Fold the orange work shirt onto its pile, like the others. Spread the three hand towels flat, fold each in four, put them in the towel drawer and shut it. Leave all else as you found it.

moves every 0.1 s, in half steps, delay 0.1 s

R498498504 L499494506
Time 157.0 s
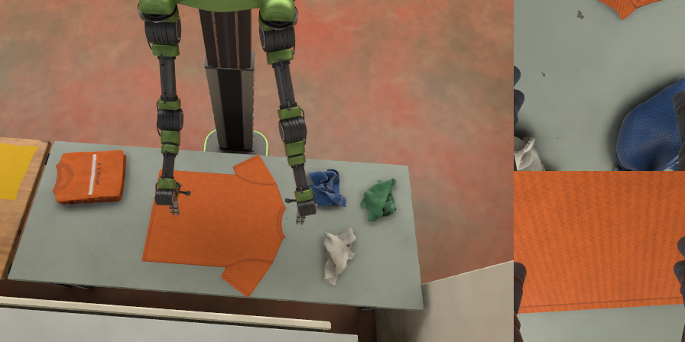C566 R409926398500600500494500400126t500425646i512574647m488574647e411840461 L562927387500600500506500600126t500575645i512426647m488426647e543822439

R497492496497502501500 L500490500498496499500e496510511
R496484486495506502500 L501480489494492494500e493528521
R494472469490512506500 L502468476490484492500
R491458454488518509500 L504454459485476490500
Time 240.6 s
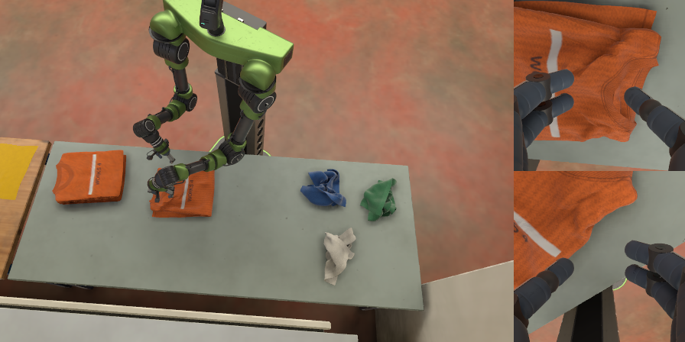C566 R395910447500600500419500559044t500469646i512530647m488530646e413896525 L396910399500600500400500502044t500531646i512470647m488470647e478889446

L510494503
hold
hold
hold
hold
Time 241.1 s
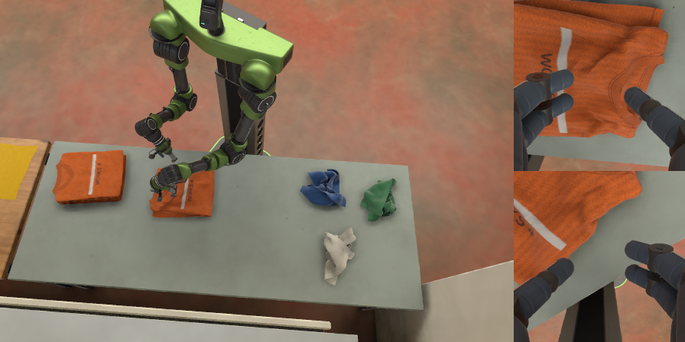C566 R396909447500600500419500559044t500469646i512530647m488530646e413896525 L398909399500600500400500502044t500531646i512470647m488470647e478889446

hold
L500498500
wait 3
R518506501 L516506500
R537514500500496500500 L535514499
R564524499500494500500 L559524496
R583532498500492500500 L576532494
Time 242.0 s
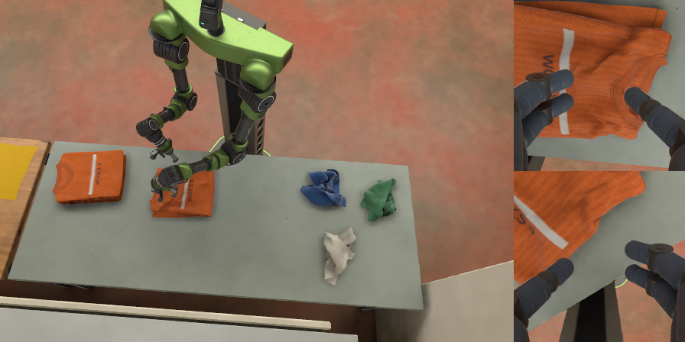C566 R400910447500600500419500558044t500469646i512530647m488530646e414896528 L401910399500600500400500502044t500531646i512470647m488470647e482890448

R595538497500492500500 L589536492
R597538498500490500500 L591538493
R597538498498490499500 L591540493
R595538497498490499500 L589540492
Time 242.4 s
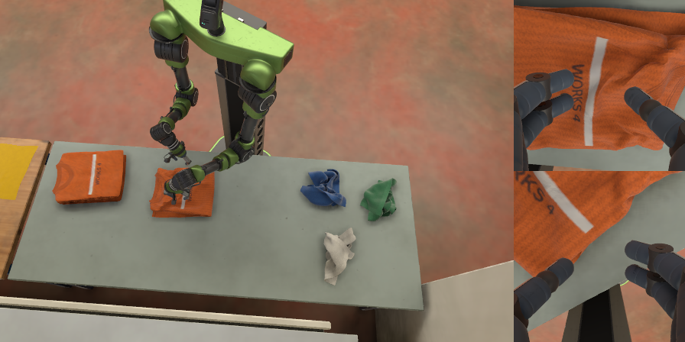C566 R416917446500600501415499553044t500469646i512530647m488530646e415895533 L416917397500600500400500502044t500531646i512470647m488470647e493894453

R593542496498492499500 L589542492
R591546497498492499500 L586546492
R585556499498490499500 L581556494
R576562498498490499500 L573562496
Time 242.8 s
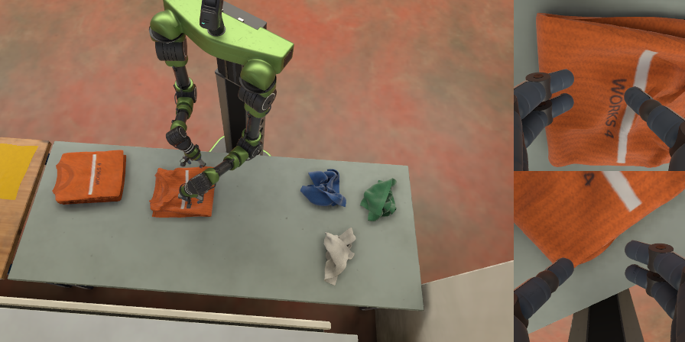C566 R433925445500600500413500549044t500469646i512530647m488530646e414895536 L432925395500600500400500502044t500531646i512470647m488470647e502895460

R557560499500492500500 L556560498
R538550501501494498500 L537550500
R520530502 L519530499
L507514499
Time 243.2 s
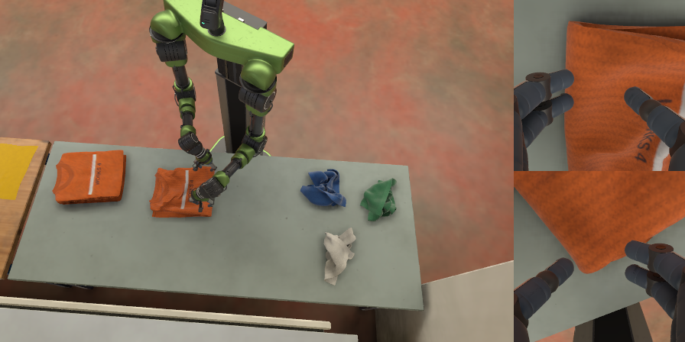C566 R442935445500600501410499544044t500469646i512530647m488530646e413895536 L441935395500600500400500502044t500531646i512470647m488470647e505896465

R502504501498500499500
hold
L501498503
R501500503 L501502503
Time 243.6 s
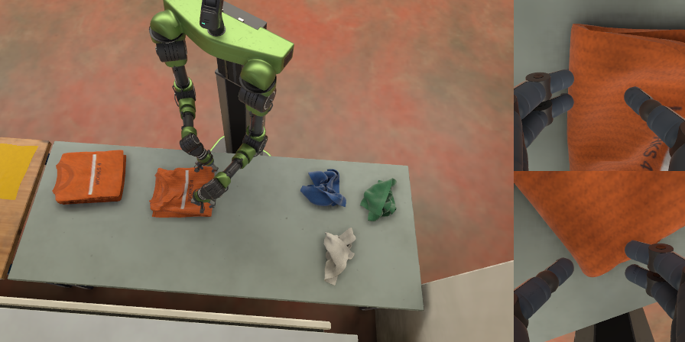C566 R443936444500600500410500544044t500469646i512530647m488530646e413895536 L442936394500600500400500502044t500531646i512470647m488470647e505896465

R498516499500498500500 L498516504
R496534498500496500500 L498534504
R495548497500494500500 L495546504
R495548497 L495548504
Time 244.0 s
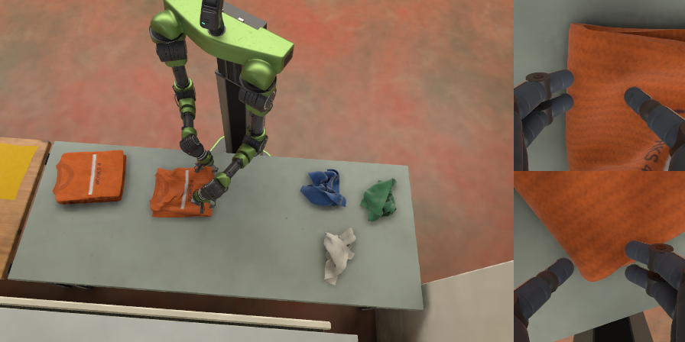C566 R442940444500600500410500543044t500469646i512530647m488530646e413895536 L441940395500600500400500502044t500531646i512470647m488470647e506896466

R496534498 L497534505
hold
L501504503
Lt500501499
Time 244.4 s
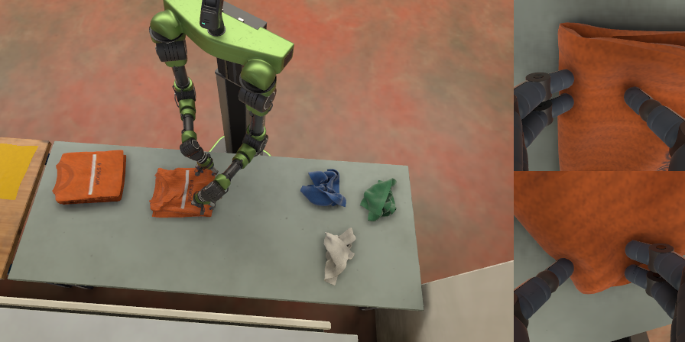C566 R442945444500600500409500541044t500469646i512530647m488529646e413895536 L441945395500600500400500502043t500531646i512470647m488470646e506896466

R499502502500498500500m500501501
Lm500499500
Rm500502501 Lt500501500
R501500503
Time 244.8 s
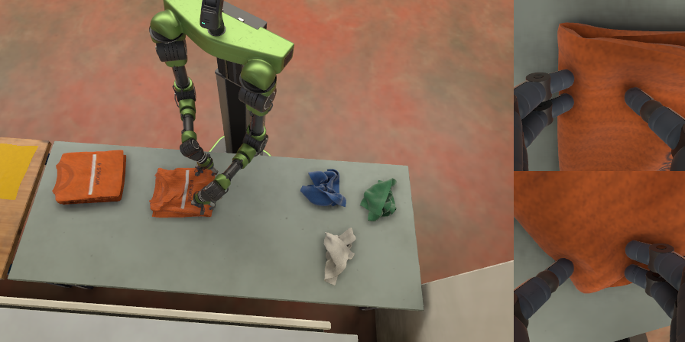C566 R442945444500600500409500541045t500469646i512530647m488531647e413895536 L441945395500600500400500502044t500531645i512470647m488470646e506896466

Li500499499
R501502503t500500499 L501502503t500502501
R501504503 L501504503
Rm500500499 Li500499500
R499504502t500503500i500497500m500496499 Lt500497500i500502500m500503500
R498504504t500511498i500492499m500490498 L497502501t500487497i500509499m500510498
R495504504t500520494i500485496m500484496 L495504502t500478493i500517497m500517496
